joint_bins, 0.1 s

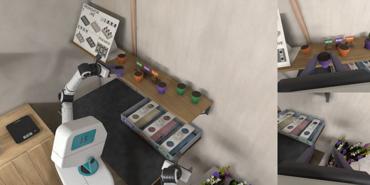R joints 140 70 -102 116 -78 73 28, 483 -251 1058, 65 28 -71, 39 -92 0, 77. L joints 139 57 -74 89 -105 96 34, 501 386 1299, 90 13 -42, 14 -99 0, 57. Torso joints 193. Base. Camera -77 -660 2153, 43 61 -66, 82 -57 -1

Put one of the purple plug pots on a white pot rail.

128 128 128 128 128 128 128 153 131 133 126 137 132 130 132 103 128 128 128 128
